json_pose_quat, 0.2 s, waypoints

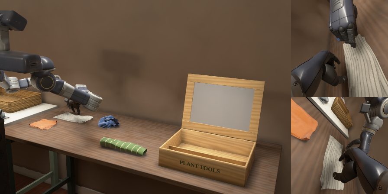R 578 13 888, 28 0 -96, 30 95 8, 27, tips 15 18 124, 15 76 125, 7 44 74, -10 40 66, -21 39 60. L 663 107 888, 19 1 -98, -32 95 -5, 28, tips 15 -17 124, 15 -76 125, 7 -43 75, -10 -41 65, -21 -39 60. Base. Camera -999 -1355 1538, 86 45 -25, 47 -88 2
{"right": {"position": [0.578, 0.013, 0.888], "rotation": [0.140, 0.154, 0.978, 0.021], "gripper": 0.027, "thumb": [0.015, 0.018, 0.124], "index": [0.015, 0.076, 0.125], "middle": [0.007, 0.044, 0.074], "ring": [-0.010, 0.040, 0.066], "little": [-0.021, 0.039, 0.060]}, "left": {"position": [0.663, 0.107, 0.888], "rotation": [0.097, -0.164, 0.982, -0.011], "gripper": 0.028, "thumb": [0.015, -0.017, 0.124], "index": [0.015, -0.076, 0.125], "middle": [0.007, -0.043, 0.075], "ring": [-0.010, -0.041, 0.065], "little": [-0.021, -0.039, 0.060]}, "base": [0.000, 0.000, 0.000]}

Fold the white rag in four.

{"right": {"position": [0.565, 0.049, 0.881], "rotation": [0.163, 0.046, 0.985, 0.008], "middle": [0.007, 0.044, 0.072]}, "left": {"position": [0.662, 0.079, 0.882], "rotation": [0.115, -0.058, 0.992, -0.001], "middle": [0.006, -0.044, 0.074]}}
